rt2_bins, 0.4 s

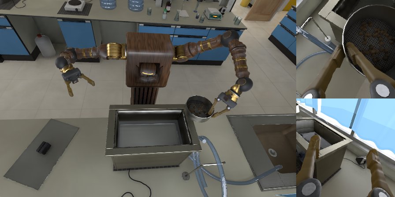R 420 -374 499, 79 60 -8, 61 -80 -1, 100. L 553 296 445, 34 -56 -75, -70 -69 20, 2. Camera 931 -139 1080, -60 13 -79, 8 99 10

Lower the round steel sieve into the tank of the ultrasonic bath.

0 128 128 128 128 128 128 0 144 55 127 129 127 120 255
